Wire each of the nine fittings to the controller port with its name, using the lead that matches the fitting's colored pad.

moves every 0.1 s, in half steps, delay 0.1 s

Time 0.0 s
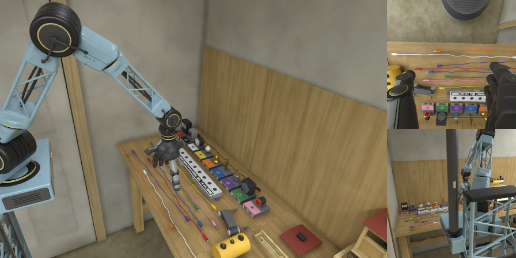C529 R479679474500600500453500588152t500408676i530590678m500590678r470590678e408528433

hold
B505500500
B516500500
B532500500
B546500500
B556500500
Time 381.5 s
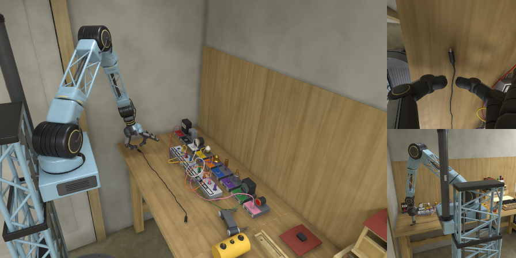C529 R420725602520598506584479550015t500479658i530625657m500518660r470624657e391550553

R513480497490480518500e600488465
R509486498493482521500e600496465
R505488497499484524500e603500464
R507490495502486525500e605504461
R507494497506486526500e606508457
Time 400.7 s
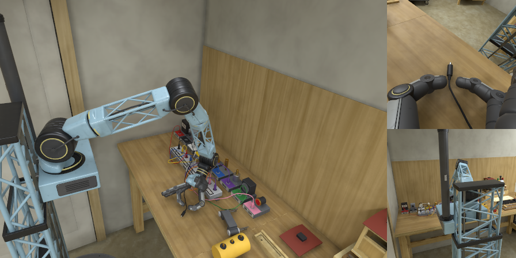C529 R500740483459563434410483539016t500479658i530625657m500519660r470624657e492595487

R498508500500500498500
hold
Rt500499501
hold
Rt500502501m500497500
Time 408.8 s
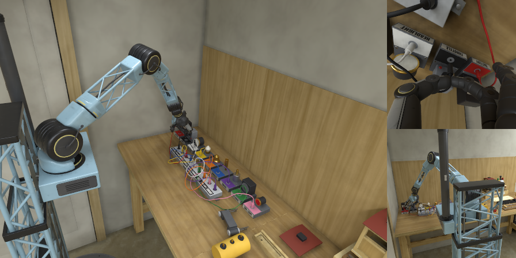C529 R493719643526589537418500558000t500488658i530595676m500506661r470594676e446571544

Rt500514491i500492503m500476483r500493503
Rt500513492i500498501m500479486r500498501
R500500500i500503499m500479485r500503499
Ri500505498r500505498
Ri500505498r500505498
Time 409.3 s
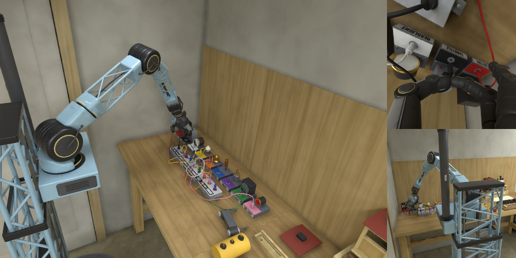C529 R493719642526589537418500558000t500488659i530589678m500506662r470589679e446571544

R502504502
R503512507i500503499r500503499
R504518511
R504520511
R502516509
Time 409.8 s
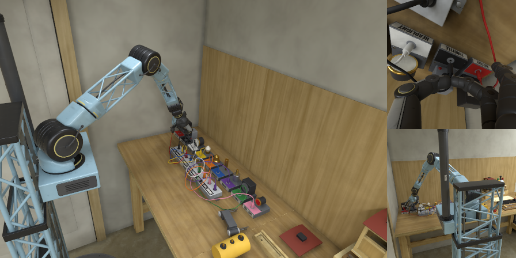C529 R493721644526589537418500558000t500488659i530594676m500506662r470594677e446575546

R503514507
R505512507
R507512506
R505512503
R503514497t500514491m500477484
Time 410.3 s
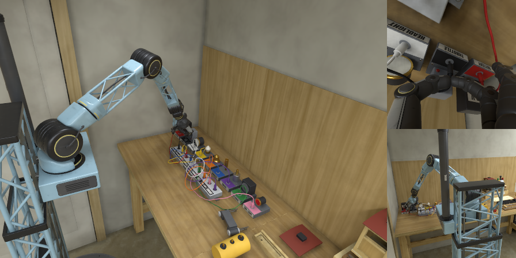C529 R494724646526589537418500557000t500488659i530594676m500506662r470594677e447578547

R501514496t500516489m500473480
Rt500519487m500470477
Rt500521485m500467473
Rt500523483m500465469
Rt500525481m500462465
R501508496498498502500
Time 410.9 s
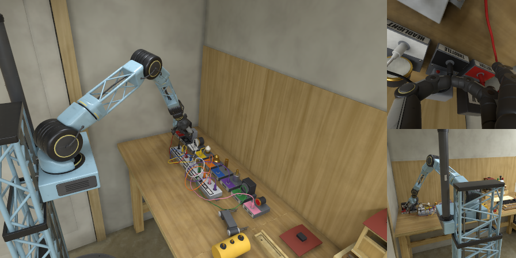C529 R494725646526589537418500557000t500489658i530594676m500507662r470594677e447578548

R501508494490490506500t500524481
R504508493483484511500e569536458
R506512493486486509500e554536471
R500520498e525526491
R496528499e509522504
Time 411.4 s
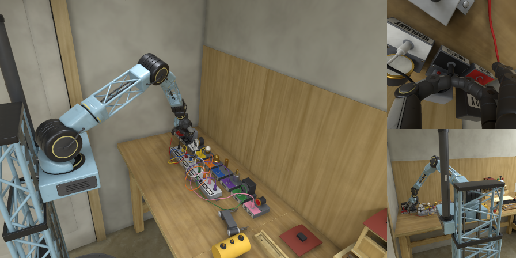C529 R495726645519593532414500550000t500489658i530594676m500507662r470594677e457584542

R500530498e505520507
R500530498e505520507
R500528498m500462466e503516507
R500518500e503510503
R500508498e502504500
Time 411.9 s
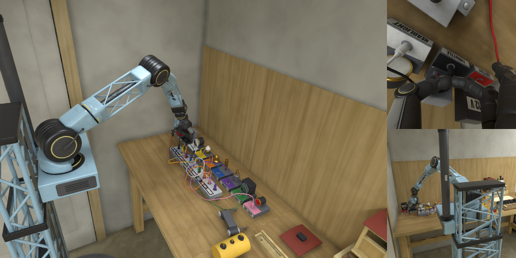C529 R495727645519593532413500550000t500489657i530594676m500507661r470594677e457584542

R500502498e502500498
R500496498e500498498
R500496500e500498498
hold
R500498500t500522484i500499501m500465470r500498500
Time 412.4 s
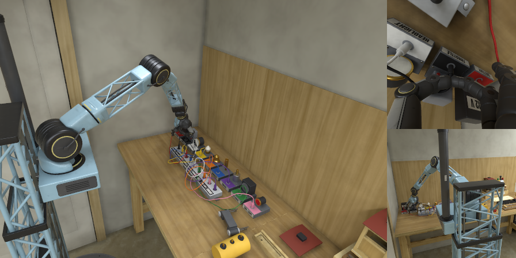C529 R495726645518593531413500550000t500489658i530594676m500507662r470594677e457584541

Rt500519487i500494502m500469475r500494502
Rt500516489i500492503m500473479r500492503
Rt500513490i500496501m500476482r500497501
R500502500t500500496i500513494m500494491r500513494
Rt500482499i500521490m500518497r500523489
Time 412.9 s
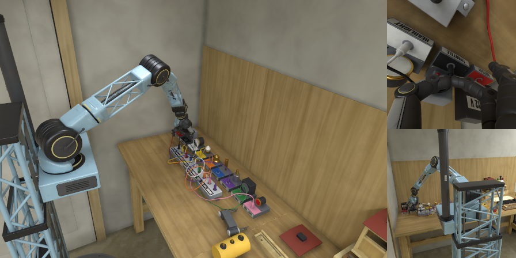C529 R494726645518593531413500550000t500488658i530591678m500507661r470591678e457584541

Rt500475501i500526485m500528498r500531482
Rt500474503i500520487m500528502
R500498498t500478501i500515489m500516501r500516488
R499488496t500485500r500512489
R494468492t500490499i500506495m500501500r500511489
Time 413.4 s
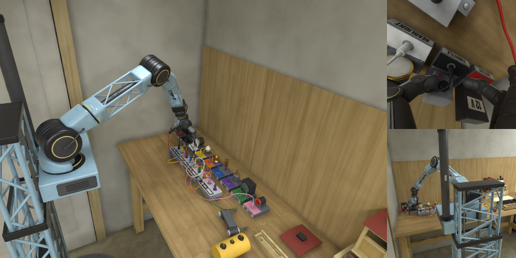C529 R495726645519593531414500551053t500459658i530621660m500535660r470620661e457583541

R491442488i500504497r500510490
R489422485t500498500i500504497
R489404487502498502500t500501500r500512488
R486392489t500504501r500514487
R491394475t500507500
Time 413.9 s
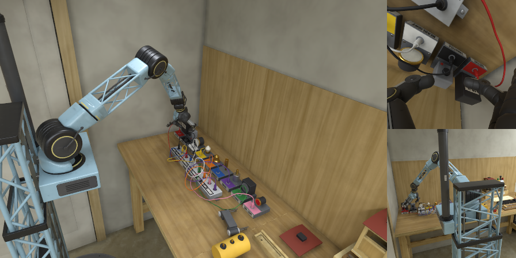C529 R492707642519593531414501551056t500455658i530626656m500535660r470625657e454569534

R494414455503500507500t500508499i500499501r500503497
R492432435506500512500t500506499r500499500
R489448411511504517500e523442401
R486462398516506520500t500502500r500501499e515440399
R483472394519510523500r500502498e509440397
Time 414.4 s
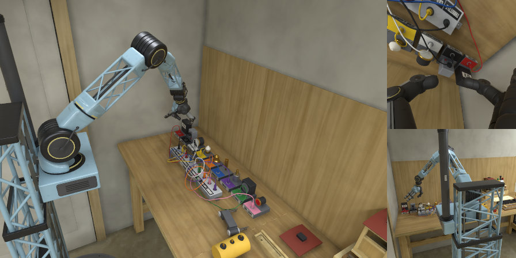C529 R490690625511592537415489552049t500463658i530625657m500534660r470621660e456553513

R483474394520516519500e508446395
R488476391521520515500r500504496e505452390
R486478390521524509500
R486478392516526502500
R481478395509526496500
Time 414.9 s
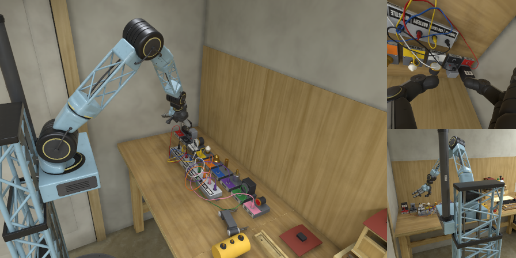C529 R486684598511585551428471563048t500463658i530625657m500534660r470621660e452538490

R482480398502526490500
R485482406497524487500
R487482421493520486500
R491484432491518488500e405456530
R494486437489516487500e416466528
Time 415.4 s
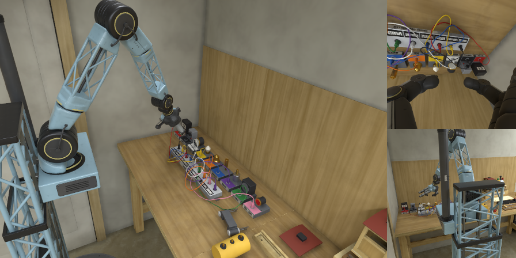C529 R483679576529584547439478576048t500463658i530625657m500534660r470622660e429523491

R494488443488512489500e422472525
R493490449488510491500e427478524
R493490451488510491500e431482523
R493490451488510491500e433484522
R493488451490510491500e438486519
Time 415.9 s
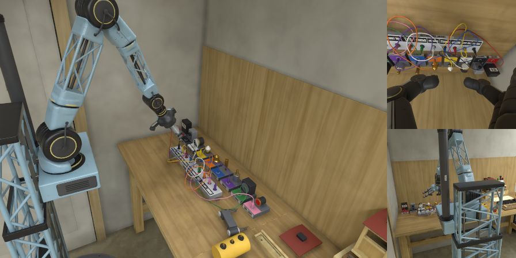C529 R481676562540584536445490583048t500463658i530625657m500534660r470622660e413518495

R493490451489510493500e441488517
R495490452489508493500e444490514
R493490451491506496500e452490505
R494492455493504496500e466492498
R496496472
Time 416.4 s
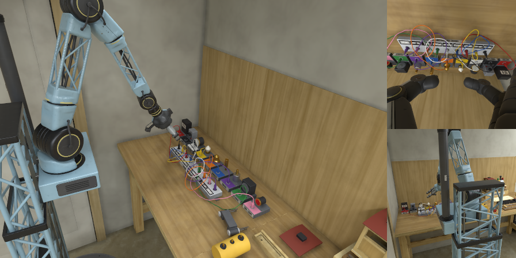C529 R479673549546585528450499586048t500463658i530625657m500534660r470622660e401515495

hold
hold
hold
hold
hold
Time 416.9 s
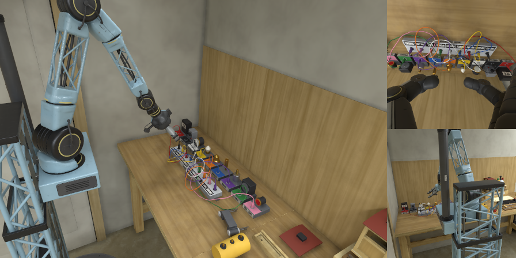C529 R479673548546585527450500587048t500463658i530625657m500534660r470622660e400515495

hold
R502500498
hold
hold
hold
hold
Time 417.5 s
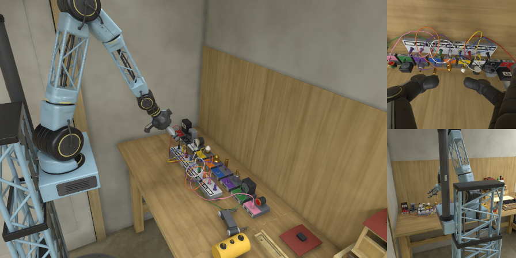C529 R480673548546585527450500587048t500463658i530625657m500534660r470622660e400515495

hold
hold
hold
hold
hold
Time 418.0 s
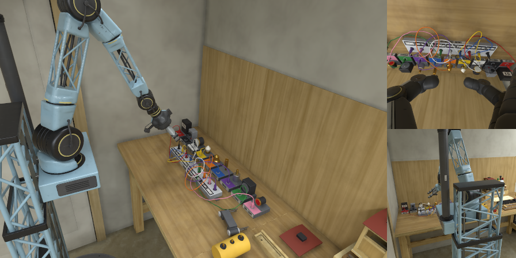C529 R480673548546585527450500587048t500463658i530625657m500534660r470622660e400515495

done
